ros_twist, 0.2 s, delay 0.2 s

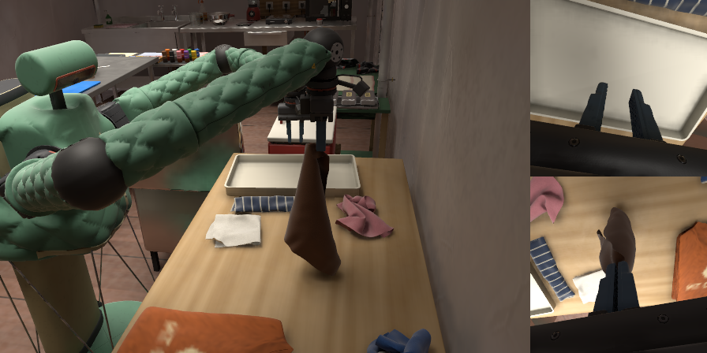R 825 -267 363, 1 0 -100, -1 -100 0, 2. L 751 212 183, 0 0 -100, -100 0 0, 28. Base. Camera 799 -1165 746, -10 88 -46, 99 9 -4

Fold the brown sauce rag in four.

right_twist: {linear: {x: -0.076, y: 0.003, z: 0.057}, angular: {x: 0.00, y: 0.00, z: 0.00}}
right_gripper: {position: 0.000}
left_twist: {linear: {x: -0.002, y: -0.001, z: 0.002}, angular: {x: 0.00, y: 0.00, z: 0.00}}
left_gripper: {position: 0.028}
cmd_vel: {linear: {x: 0.000, y: 0.000}, angular: {z: 0.00}}
